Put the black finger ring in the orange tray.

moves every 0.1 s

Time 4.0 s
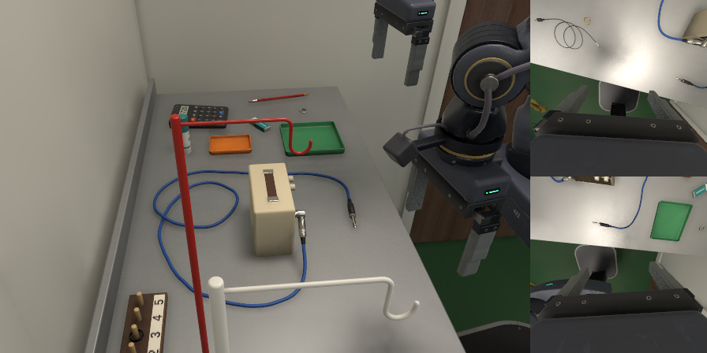C537 R560592450500600500471500596110e630511476 L559610362500600500471500596110e624516339

R501499500 L501499500
B503501505
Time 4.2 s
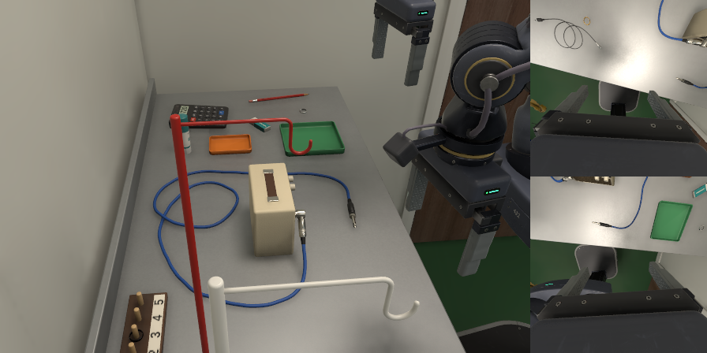C537 R560592450500600500471500596110e629511476 L559610362500600500471500596110e624516339

B510503518
B519506536
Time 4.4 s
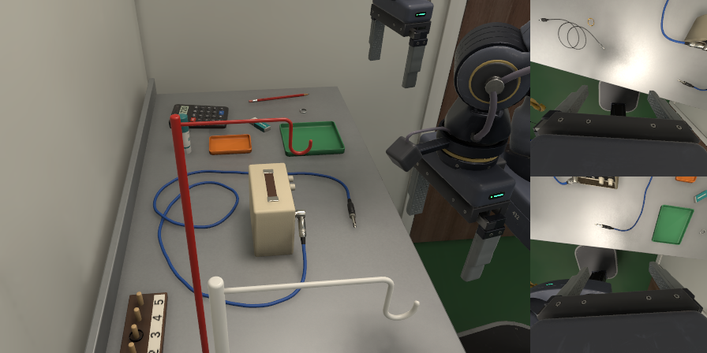C537 R556592445500600500468500595110e627511475 L558610358500600500468500595110e624516338

B527510551
B534513563
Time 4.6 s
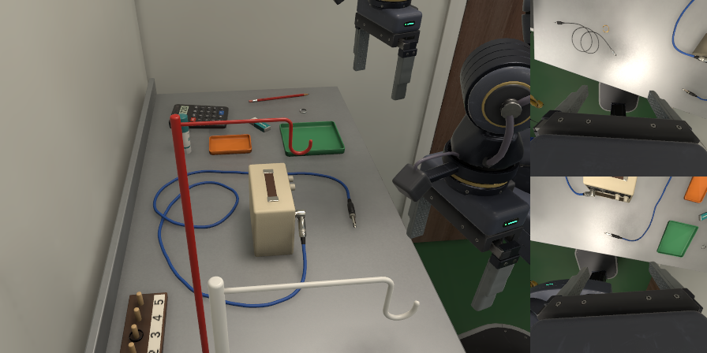C537 R548592433500600500461500592110e617511469 L557610346500600500461500592110e625516332

B536514568
B537514571
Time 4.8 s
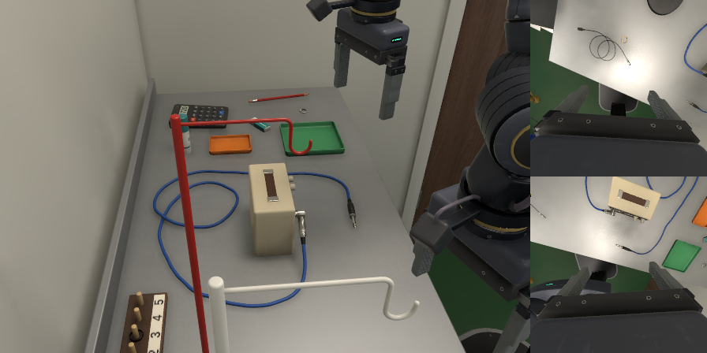C537 R539593416500600500452500588110e605511460 L556610331500600500452500588110e625516324

B534512564
B528510553
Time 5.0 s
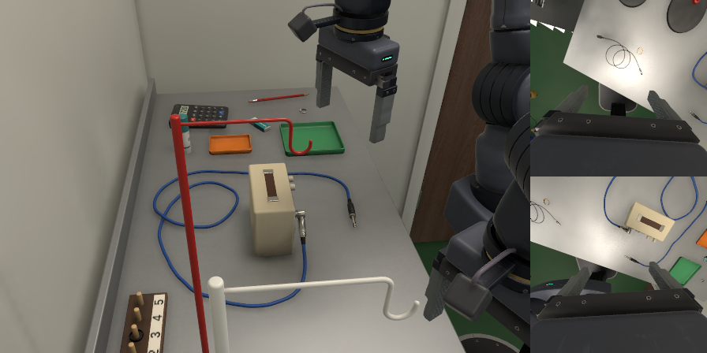C537 R533593401500600500444500583110e594511450 L557611317500600500444500583110e627516317

B519507537
B510504520
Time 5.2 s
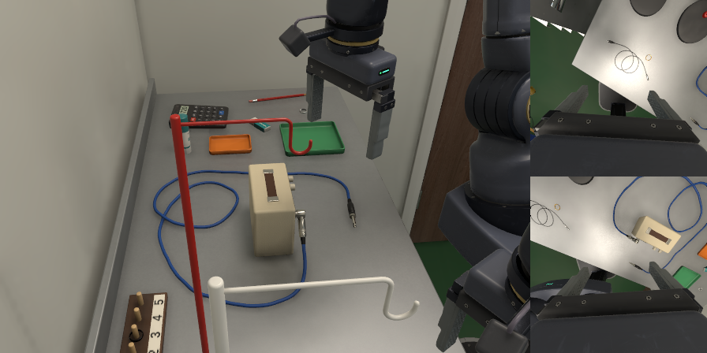C537 R530592393500600500440500580110e588511443 L559610310500600500440500580110e629515312

L502499501
hold
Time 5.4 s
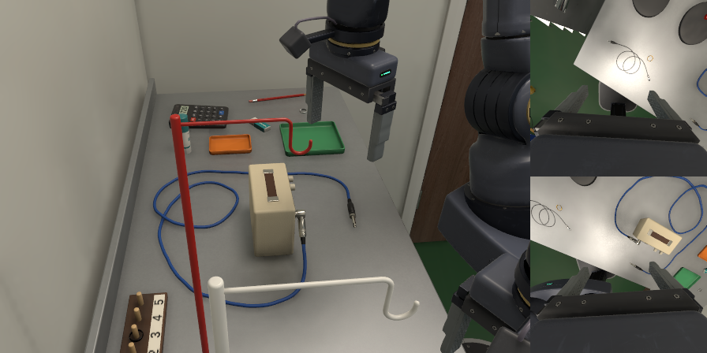C537 R530592393500600500440500580110e587511442 L560610310500600500440500580110e629515311

hold
hold
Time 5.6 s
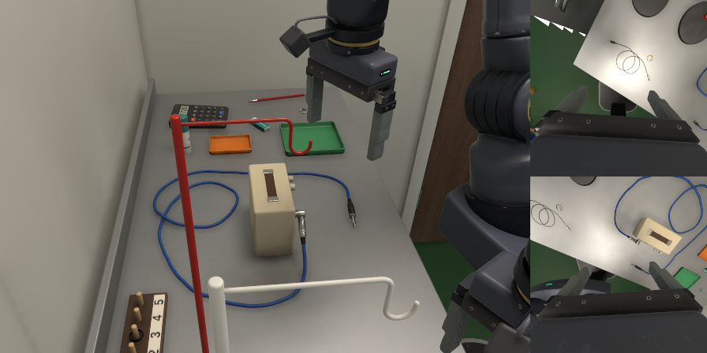C537 R530592393500600500440500580110e587511442 L559610310500600500440500580110e629515311

hold
hold
hold
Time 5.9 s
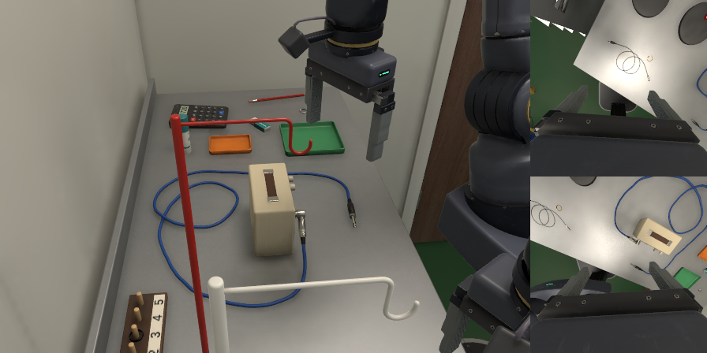C537 R530592393500600500440500580110e587511442 L559610310500600500440500580110e629516311

R492504496500494500489
R481510491500489500478
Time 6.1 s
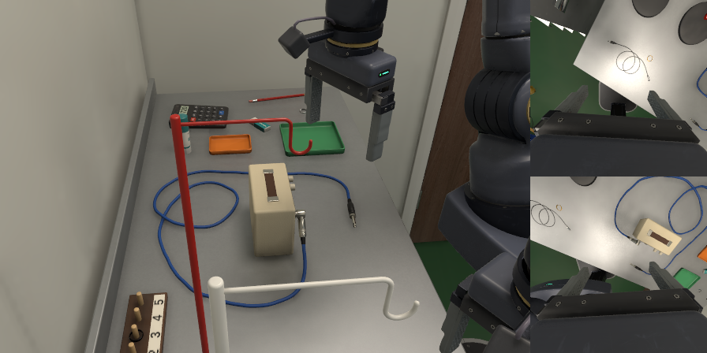C537 R529593392500600500438500578110e585511441 L559610310500600500440500580110e629516311

R469516485500486500500
R462519482500486500467
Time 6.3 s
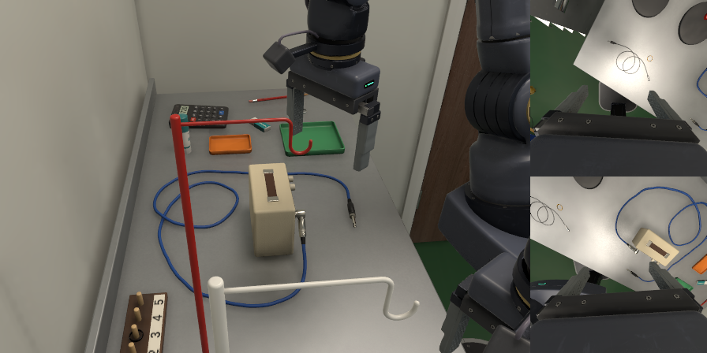C537 R523596389501600500431500572109e578512438 L559610310500600500440500580110e629516311

R458522479500485501500
R454524478500485501472
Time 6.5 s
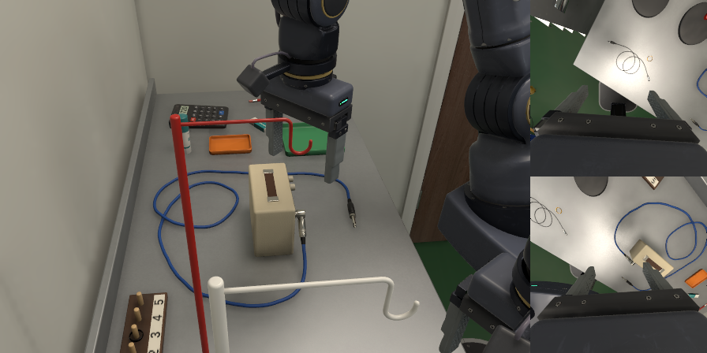C537 R514601385501600500423500564080e568514434 L559610310500600500440500580110e629516311

R454523478500486501500
R453523478499486501489
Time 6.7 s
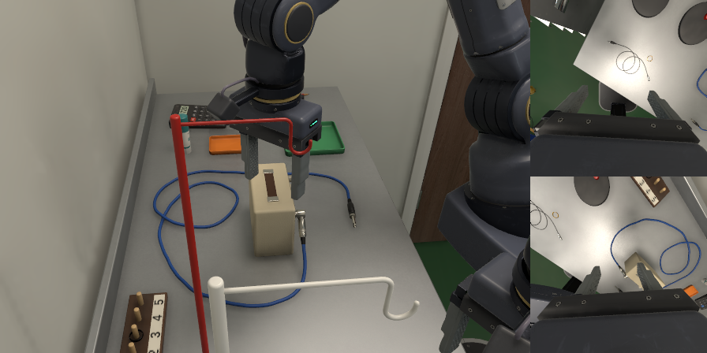C537 R504606380501600501417500556067e558518429 L559610310500600500440500580110e629516311

R454523478499486501500
R454524477500485501490
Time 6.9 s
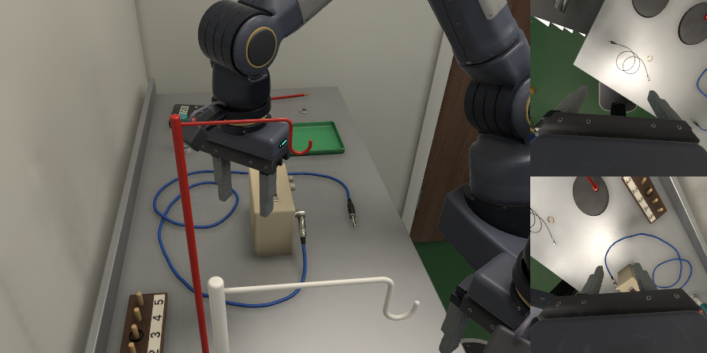C537 R495611376501600500412501548056e549523424 L559610310500600500440500580110e629516311

R454525477500485501500
R455526478500485501489
